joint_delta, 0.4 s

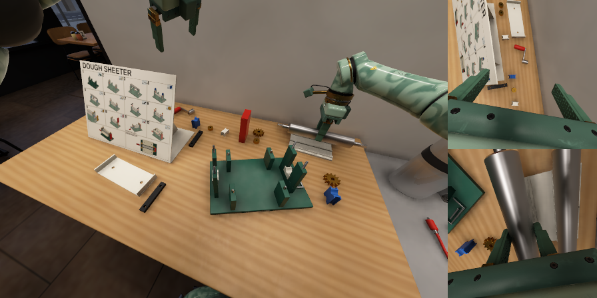R joints 106 32 -97 52 -119 116 -90, 631 -304 85, -14 3 -99, 94 -32 -14, 39. L joints 136 7 -110 43 -123 113 -129, 697 179 355, 42 32 -85, 80 -58 18, 110. Torso joints 231. Base. Head 5 47. Camera 194 6 445, 68 6 -73, 8 -100 0

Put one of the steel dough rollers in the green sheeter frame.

R599535510675505565558488 L500502500505500499503500 B500500500
